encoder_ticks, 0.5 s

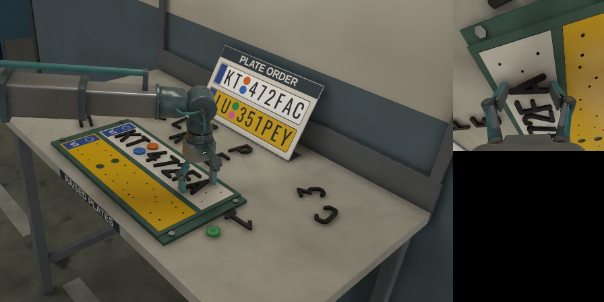R joints 34 87 137 135 0 -86 69, 656 -411 13, 0 -1 -100, -97 23 -1, 75. Torso joints 663. Camera -6 -1157 710, 61 60 -51, 73 -68 7
2436,3034,137,135,2046,1066,2836,75,663

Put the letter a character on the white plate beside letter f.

2436,3033,137,135,2046,1067,2836,90,663
